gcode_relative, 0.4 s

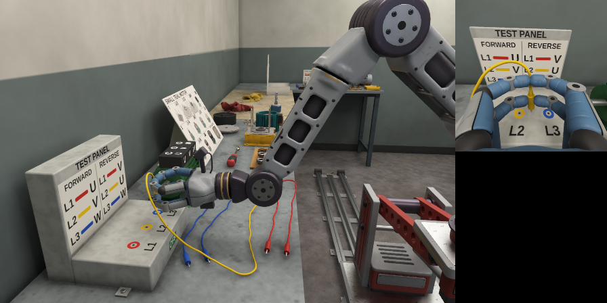R 417 -773 148, -1 -100 -10, -100 1 5, 0, tips 19 -8 131, 18 5 131, -18 11 130, -18 -12 131. Base. Camera 1052 -494 458, -93 -16 -32, -16 99 -1

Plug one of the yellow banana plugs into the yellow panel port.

G91 G1 X23.6 Y-21.1 Z-15.3 A-3.9 B-2.5 C0.6 S0.0
